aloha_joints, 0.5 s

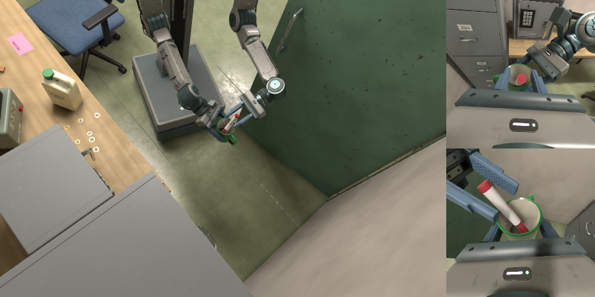R joints 6 -10 88 35 -52 -55, 627 -51 834, 64 55 -53, 65 -76 0, 73. L joints 19 -9 76 58 -80 100, 620 -27 897, 18 -91 -39, -98 -19 0, 44. Torso joints 846. Camera 1104 -472 2057, -30 28 -91, 38 91 16
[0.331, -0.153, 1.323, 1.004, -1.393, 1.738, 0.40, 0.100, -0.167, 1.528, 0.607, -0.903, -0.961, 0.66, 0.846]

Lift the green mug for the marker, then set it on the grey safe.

[0.320, -0.095, 1.440, 1.057, -1.457, 1.822, 0.40, 0.098, -0.166, 1.528, 0.607, -0.903, -0.961, 0.58, 0.846]
